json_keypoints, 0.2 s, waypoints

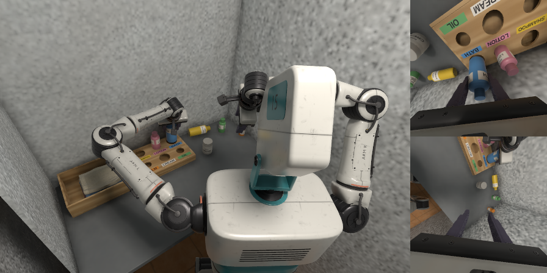R 381 30 1136, 50 -2 -87, 87 -3 50, 57. L 607 309 917, 52 13 -85, -25 97 0, 52. Base. Camera -302 205 1666, 75 -6 -66, -4 -100 4
{"right": {"points": [320.8, 32.5, 1239.4, 347.8, 31.0, 1116.4, 414.0, 28.9, 1154.7]}, "left": {"points": [544.9, 293.8, 1019.1, 597.8, 344.4, 917.4, 615.8, 274.3, 917.6]}, "base": [0.0, 0.0, 0.000]}

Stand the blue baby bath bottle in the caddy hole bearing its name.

{"right": {"points": [320.9, 32.4, 1239.6, 347.6, 30.8, 1116.5, 413.9, 28.6, 1154.7]}, "left": {"points": [544.0, 294.7, 1018.4, 596.9, 344.2, 916.7, 614.6, 277.1, 916.9]}, "base": [0.2, 0.0, 0.000]}
